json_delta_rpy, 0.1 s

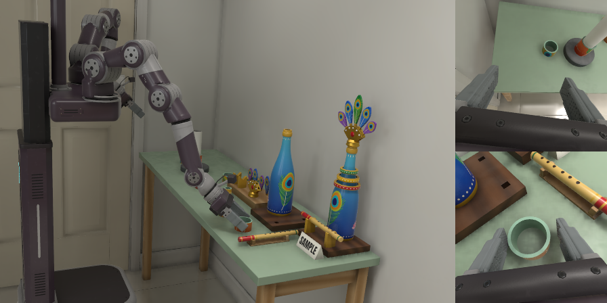R 461 -552 728, 67 -40 -63, -51 -86 0, 73. L 334 336 925, 73 -11 -67, -14 -99 1, 94. Base. Camera -247 -1876 1356, 42 87 -25, 91 -41 7

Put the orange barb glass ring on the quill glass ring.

{}
